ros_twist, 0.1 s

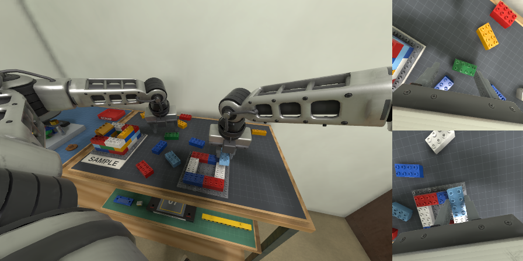R 428 137 76, 20 8 -98, 39 -92 0, 30. L 429 414 73, 27 23 -94, 66 -76 0, 80. Base. Camera 113 48 407, 67 44 -59, 55 -84 0

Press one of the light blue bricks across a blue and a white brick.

right_twist: {linear: {x: -0.016, y: 0.005, z: -0.001}, angular: {x: 0.00, y: 0.01, z: -0.06}}
right_gripper: {position: 0.000}
left_twist: {linear: {x: 0.100, y: 0.261, z: -0.001}, angular: {x: 0.13, y: -0.15, z: 0.50}}
left_gripper: {position: 0.080}
cmd_vel: {linear: {x: 0.000, y: 0.000}, angular: {z: 0.00}}
